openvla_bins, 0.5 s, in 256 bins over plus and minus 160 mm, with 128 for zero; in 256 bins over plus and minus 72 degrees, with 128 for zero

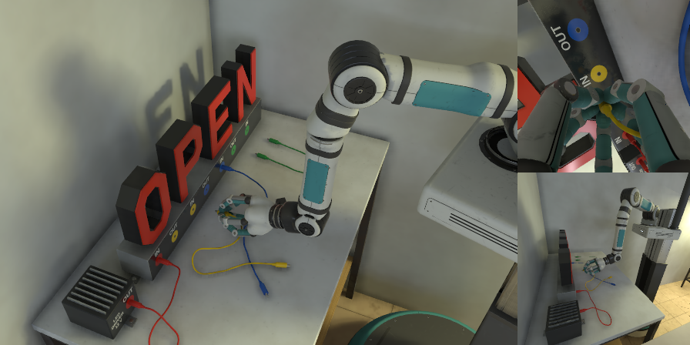R -89 107 1397, -86 -1 52, -31 80 -51, 7, tips 0 -12 143, 11 -5 143, 6 10 142, -7 9 142, -11 -4 142. Base. Camera 1117, 0 -72 -70

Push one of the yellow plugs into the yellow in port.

125 130 131 136 124 128 0 128 125 130 132 126 132 131 132 132 126 132 132 124 126 132 128 128 128
